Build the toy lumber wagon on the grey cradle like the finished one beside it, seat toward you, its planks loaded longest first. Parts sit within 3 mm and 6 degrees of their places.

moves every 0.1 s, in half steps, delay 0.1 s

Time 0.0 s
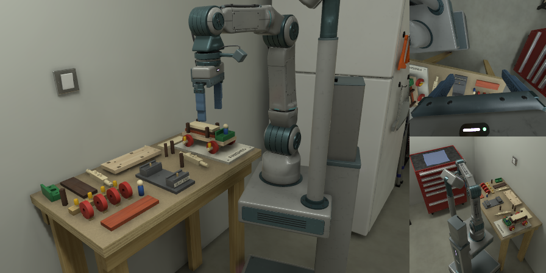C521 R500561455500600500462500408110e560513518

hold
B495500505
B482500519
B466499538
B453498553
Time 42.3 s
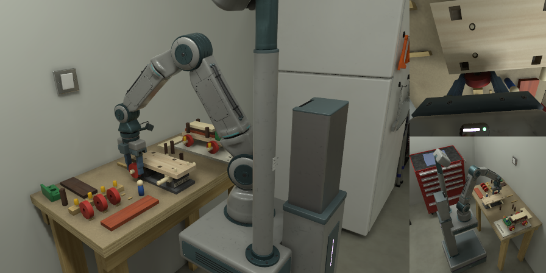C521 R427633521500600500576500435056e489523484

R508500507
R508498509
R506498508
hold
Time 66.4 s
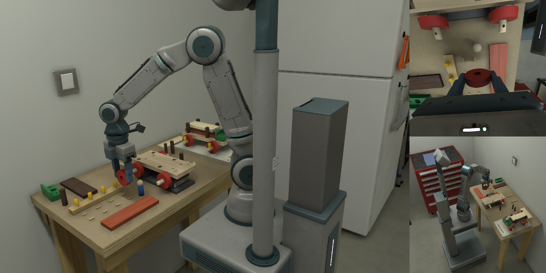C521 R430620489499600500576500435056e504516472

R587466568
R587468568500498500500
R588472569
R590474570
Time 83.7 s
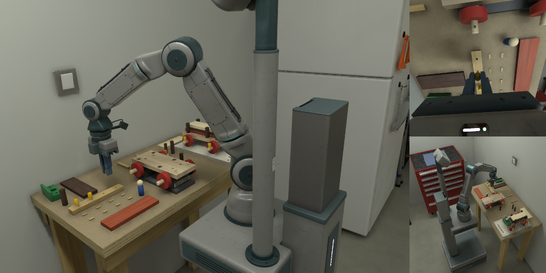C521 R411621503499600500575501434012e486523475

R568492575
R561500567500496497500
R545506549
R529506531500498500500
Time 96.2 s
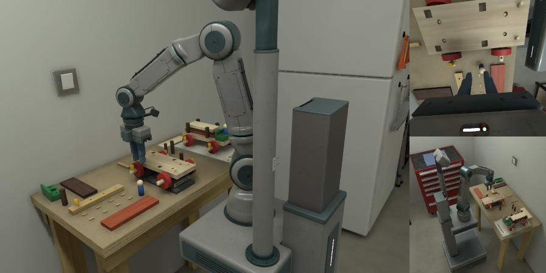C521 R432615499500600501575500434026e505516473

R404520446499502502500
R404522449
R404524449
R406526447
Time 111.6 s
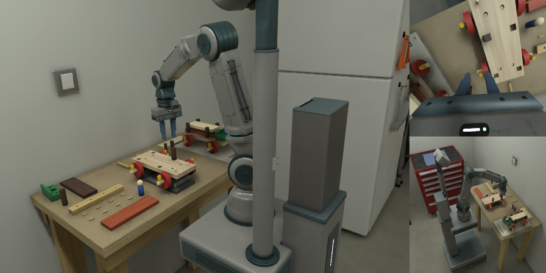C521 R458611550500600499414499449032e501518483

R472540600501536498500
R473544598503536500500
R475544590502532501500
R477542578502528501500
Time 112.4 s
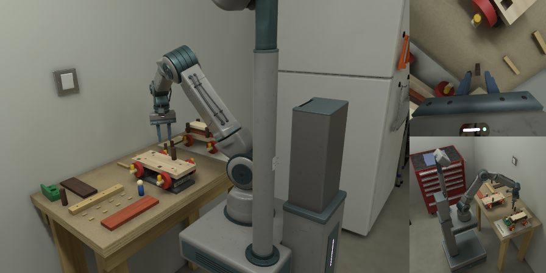C521 R450625579500600500402500481032e479534502

R502500501
R500500500500500500500
R500502500
R500510500
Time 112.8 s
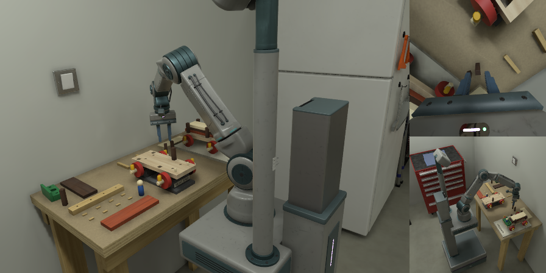C521 R450625579500600500402500482032e479534502

R501520498500502500500
R500532500
R500538500
R500536500
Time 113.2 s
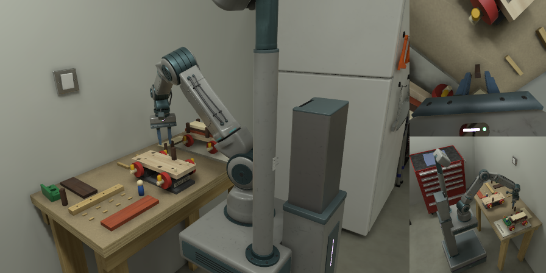C521 R450631579500600500402500482032e477536504

R501528498
R501514498
R500506500
hold
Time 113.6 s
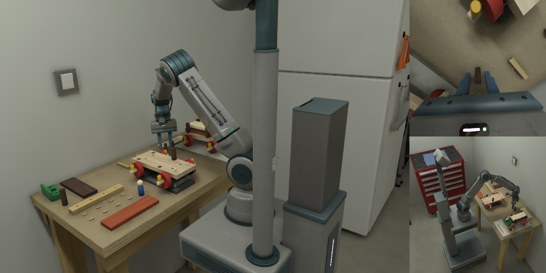C521 R450635579500600500402500482032e476537504

R500500500
R500498500500500500468
hold
R500500500
hold
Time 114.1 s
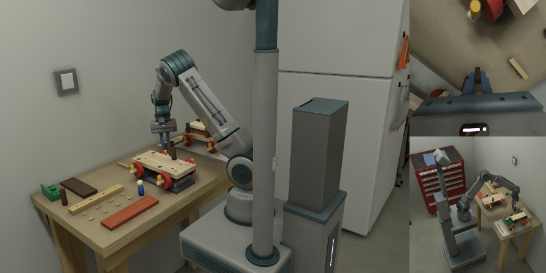C521 R450635579500600500402500482013e476537504

hold
R500490500
R500478500
R500454494500496500500
R496434486500492500500
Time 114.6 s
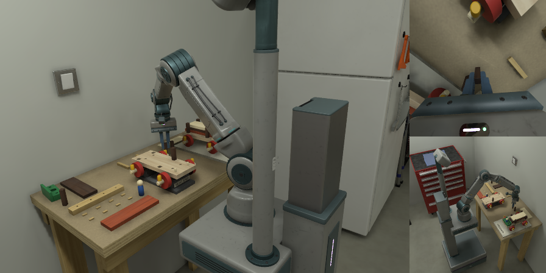C521 R450632579500600500402500482013e478535503

R491420468500482500500
R488418450500472500500
R485430432498462499500
R483444419498454499500
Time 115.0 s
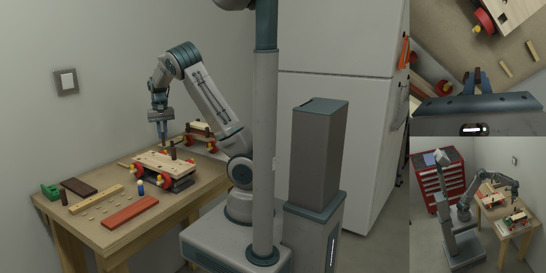C521 R448616571500600501405500468013e485527495

R480466411498448499500
R479480408500446500500
R481498415500452500500
R485510429500460500500
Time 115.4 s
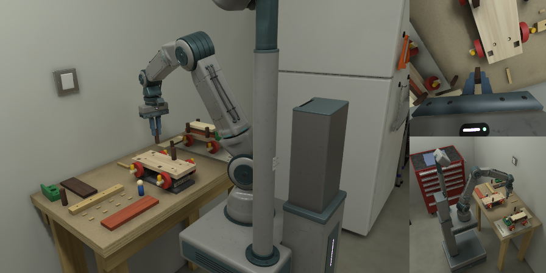C521 R443609553500600500423500436013e494521485

R490518454500474500500
R495518475497486500500
R498512490
R498506499500498500500
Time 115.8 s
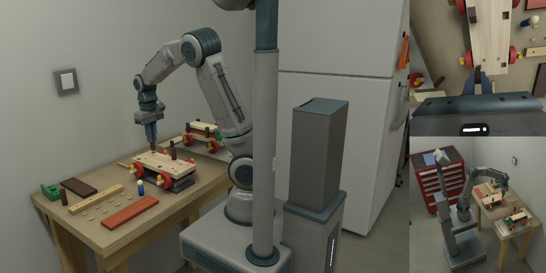C521 R442613544500600500435500424013e495520484

hold
hold
hold
R500504500
R500508500
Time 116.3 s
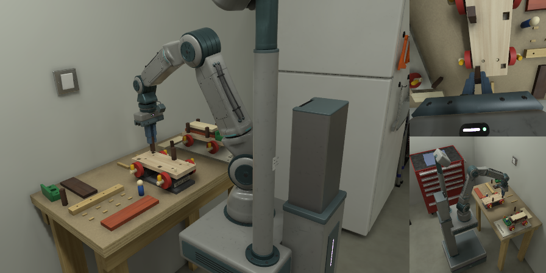C521 R441613544500600500435500424013e495520483

R500510500e490504496
R500510500
R500510500
R502510501
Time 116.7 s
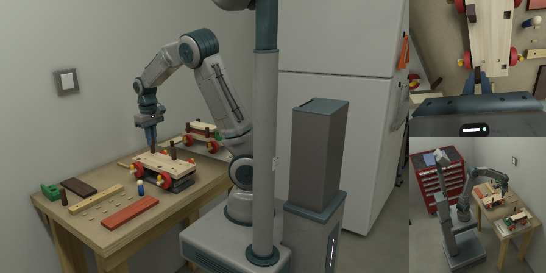C521 R441615544500600500435500424013e493520483

R502514501
R500510500
R500508500
R500508500
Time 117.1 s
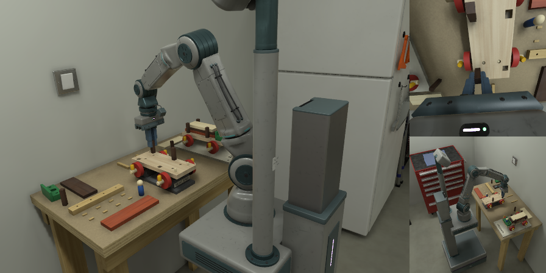C521 R442617544500600500435500424013e493521483

R500506500
hold
hold
R500502500498500499519
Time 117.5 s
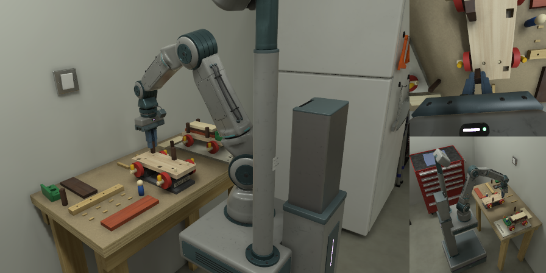C521 R442618544500600500435500424013e492521484

hold
hold
hold
R500492500
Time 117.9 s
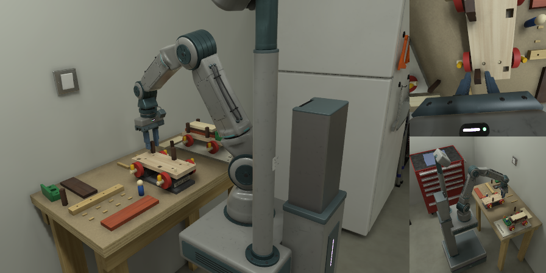C521 R441618544500600500435500424032e492521484

R500480500502500501500
R502464507502502501500
R507452517500504500500
R513454537500510500500
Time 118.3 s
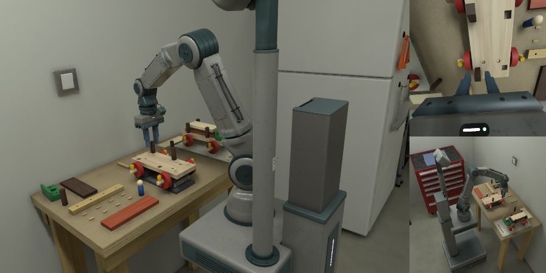C521 R442613545500600500435500424032e494520483

R521474564500518500500
R527500585500524500500
R532524597500526500500
R534538598500528500500
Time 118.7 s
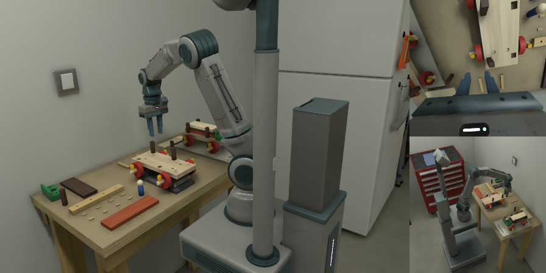C521 R446609559500600500425500434032e491523490

R534546598500528500500
R531550593500526500500
R528550583502524501500
R523544565502518501500
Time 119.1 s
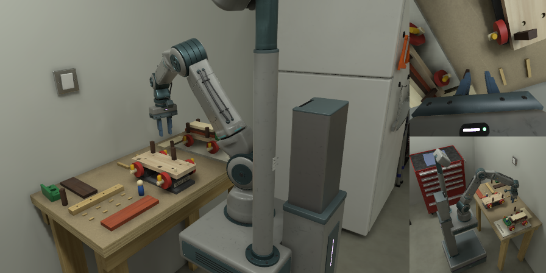C521 R453619578500600500414500449032e484531503

R514532544502512501500
R507520525500508500500
hold
hold
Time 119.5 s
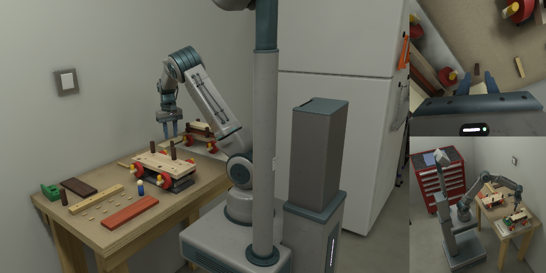C521 R456625587500600500410499457032e482535508

R500500500
hold
R500506500
R501514498501502498500
R501526498
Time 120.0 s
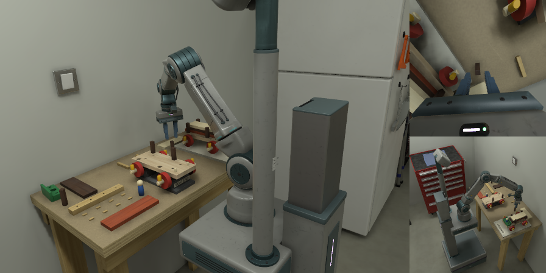C521 R456626587500600500410500457032e481535508

R500536500e485512505
R499538502e486514507
R500532500e489510506
R501522498e496506505
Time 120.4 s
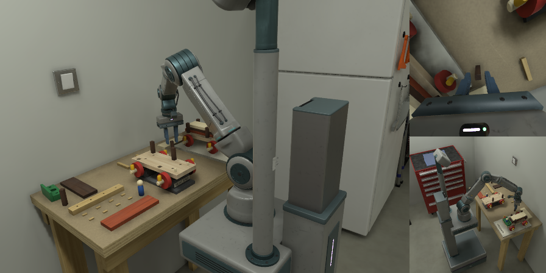C521 R456633587500600500409500457032e479538510

Re499502502
hold
hold
hold
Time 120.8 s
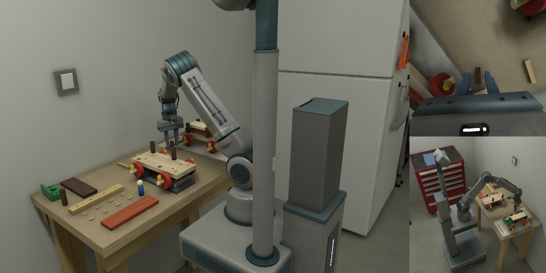C521 R456635586500600500410500457032e479538510

R499500502500500500468
hold
R500500500
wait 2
R500490500
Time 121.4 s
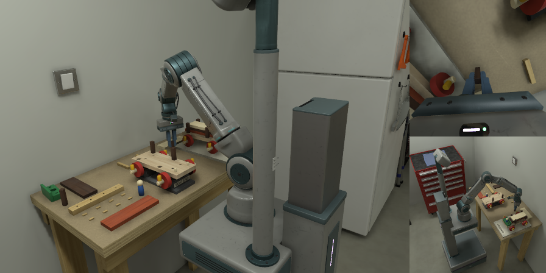C521 R456635587500600500410500457013e479538510

R500476497
R497450492500498500500
R493430483500496500500
R485416468500494500500
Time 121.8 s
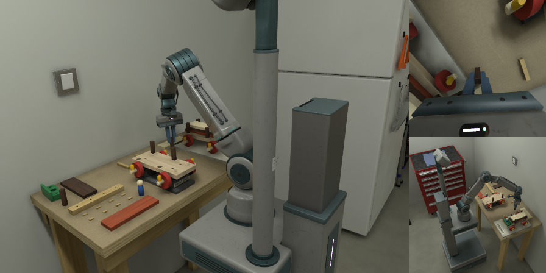C521 R455626585500600500410500456013e481535507

R478414452500490500500
R472420438500486500500
R468428430498484499500
R463438423498484499500
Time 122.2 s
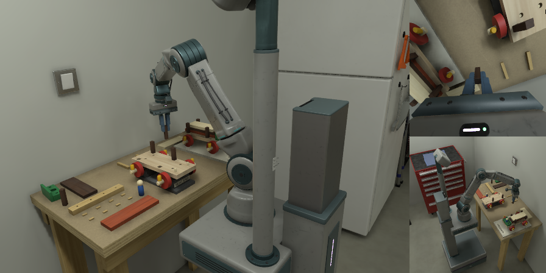C521 R450609573500600501414500448013e487527496

R462448416498482499500
R458458411499482502500
R458466408499480502500
R457478407500480500500
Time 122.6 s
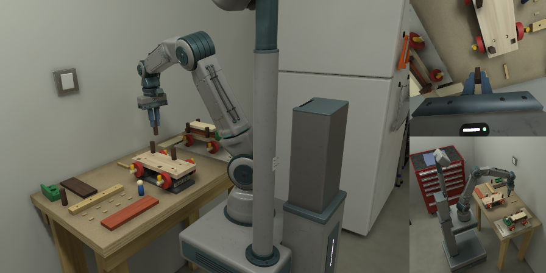C521 R442600555500600500422500438013e493521486

R456490404500480500500
R457510407498480499500e507492464
R461530413497480500500
R468552433499484502500
